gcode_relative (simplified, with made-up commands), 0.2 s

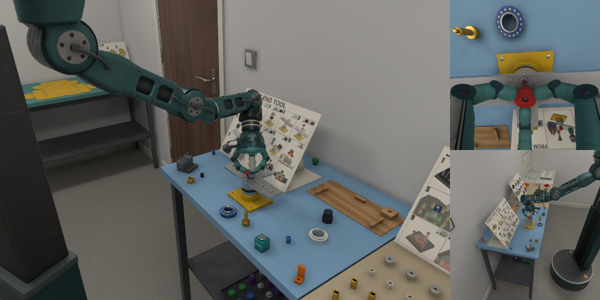R 544 -182 948, 0 -2 -100, 85 52 -1, 26, tips 0 -22 135, 20 11 136, -17 10 135. Base. Camera -353 -639 1529, 76 47 -44, 52 -85 -2

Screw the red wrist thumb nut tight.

G91 G1 X0.6 Y-0.1 Z0.5 A0.3 B-0.2 C-1.1 S10.7
M100 (thumb) 0.0 -10.9 7.8
M100 (index) 14.0 9.0 13.5
M100 (middle) -12.0 7.5 10.1
